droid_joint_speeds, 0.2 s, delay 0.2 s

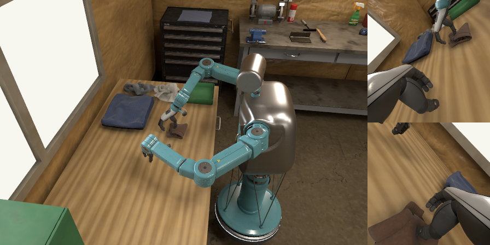R joints 110 24 -108 97 66 -60 68, 571 -58 858, -11 -3 -99, 96 25 -12, 53, tips 15 13 124, 21 80 125, 4 80 126. L joints 92 48 -76 79 99 -62 -29, 619 240 902, 0 0 -100, -57 82 0, 31, tips 15 -24 124, 21 -70 125, 4 -70 125. Torso joints 210. Base. Camera 291 1210 1979, 11 -76 -64, -99 -15 1

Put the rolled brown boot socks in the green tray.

[0.01, 0.02, 0.01, 0.07, -0.17, -0.01, 0.16, 0.28, 0.001, -0.019, 0.000, 0.000, 0.014, 0.000, 0.000, 0.014, 0.000, 0.00, 0.00, 0.00, 0.00, 0.00, 0.00, 0.01, 0.67, 0.000, 0.000, 0.000, 0.000, 0.000, 0.000, 0.000, 0.000, 0.000, 0.000, 0.000, 0.000, 0.00]
